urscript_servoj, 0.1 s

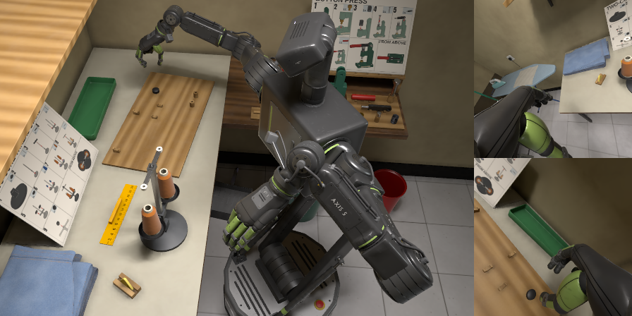R joints 138 120 -110 79 74 -73 -19, 250 -729 197, -2 -1 -100, 93 -37 -1, 42, tips 15 18 125, 24 76 126, 7 75 125, -10 40 66, -21 39 59. L joints 124 70 -74 129 98 -101 60, 341 256 448, 0 -1 -100, -100 0 0, 96, tips 15 12 123, 21 -106 124, 4 -106 125, -13 -107 122, -28 -104 102. Torso joints 466. Base. Camera 633 724 1311, -31 -58 -75, -89 45 2
servoj([2.4022, 2.0951, -1.9116, 1.3847, 1.2910, -1.2710, -0.3388]) # right
rq_move(143) # right
set_thumb([0.015, 0.018, 0.125]) # right
set_index([0.024, 0.076, 0.126]) # right
set_middle([0.007, 0.075, 0.125]) # right
set_ring([-0.010, 0.040, 0.066]) # right
set_little([-0.021, 0.039, 0.059]) # right
servoj([2.1616, 1.2223, -1.2892, 2.2501, 1.7080, -1.7571, 1.0429]) # left
rq_move(0) # left
set_thumb([0.015, 0.012, 0.123]) # left
set_index([0.021, -0.106, 0.124]) # left
set_middle([0.004, -0.106, 0.125]) # left
set_ring([-0.013, -0.107, 0.122]) # left
set_little([-0.028, -0.104, 0.102]) # left
set_torso([0.466])
set_base([0.000, 0.000, 0.0000])

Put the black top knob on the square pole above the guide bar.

servoj([2.4436, 2.0915, -2.0338, 1.2659, 1.2588, -1.1346, -0.3219]) # right
servoj([2.1643, 1.2192, -1.2880, 2.2450, 1.7106, -1.7609, 1.0414]) # left
set_torso([0.464])
